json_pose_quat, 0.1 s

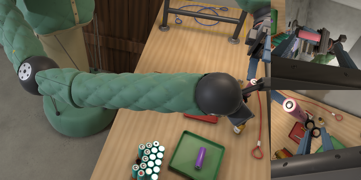R 973 241 244, -10 67 -74, 99 -4 -17, 24. L 931 327 309, 63 -74 -25, 20 -16 97, 92. Camera 1182 -188 777, -56 31 -77, 48 88 0
{"right": {"position": [0.973, 0.241, 0.244], "rotation": [0.301, -0.692, -0.625, -0.199], "gripper": 0.024}, "left": {"position": [0.931, 0.327, 0.309], "rotation": [0.578, 0.736, 0.291, 0.198], "gripper": 0.092}}

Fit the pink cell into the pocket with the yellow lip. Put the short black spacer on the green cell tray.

{"right": {"position": [0.962, 0.225, 0.223], "rotation": [0.263, -0.760, -0.552, -0.222], "gripper": 0.000}, "left": {"position": [0.923, 0.337, 0.316], "rotation": [0.578, 0.736, 0.291, 0.197]}}
